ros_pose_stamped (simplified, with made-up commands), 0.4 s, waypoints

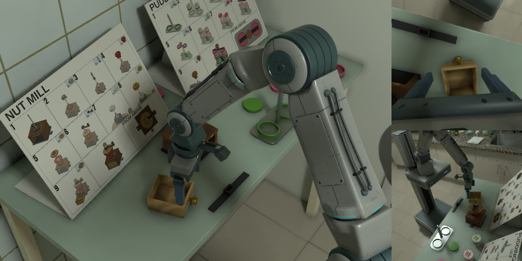R 541 0 82, 1 1 -100, -48 88 0, 100. Camera -113 550 1095, 54 -47 -70, -67 -74 -1
pose: {position: {x: 0.5411, y: -0.0003, z: 0.0824}, orientation: {x: -0.250, y: 0.968, z: 0.002, w: 0.008}}
gripper: {position: 0.0999}

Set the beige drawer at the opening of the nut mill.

pose: {position: {x: 0.5451, y: 0.0085, z: 0.0753}, orientation: {x: -0.264, y: 0.964, z: 0.001, w: 0.000}}
